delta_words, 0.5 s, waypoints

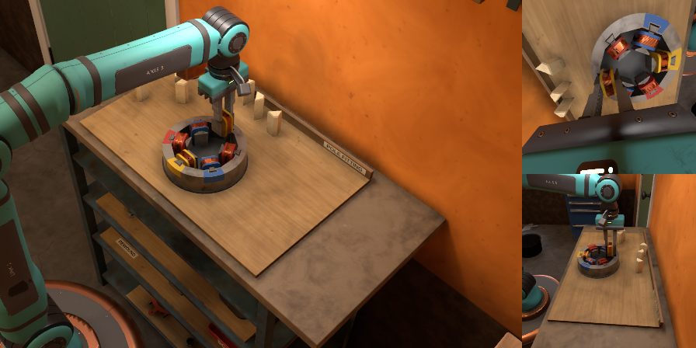R -36 1063 1103, 0 100 0, -70 0 -71, 24. Camera 1197, 4 76 65, 100 -5 0

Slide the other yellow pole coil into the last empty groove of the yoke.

R right 1 down 40 close 24
